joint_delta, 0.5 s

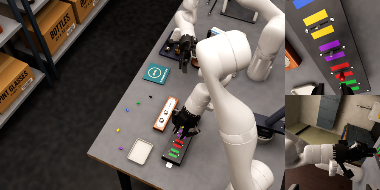R joints -18 61 -12 114 -61 89 98, 361 -99 214, -30 95 9, 27 18 -95, 85. L joints 30 30 -32 127 50 49 18, 319 154 97, 23 29 -93, -87 49 -6, 24. Camera 244 703 1143, 22 -53 -82, -94 -35 -2

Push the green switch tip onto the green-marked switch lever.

R452522473432670654422500 L505479559490525423322500
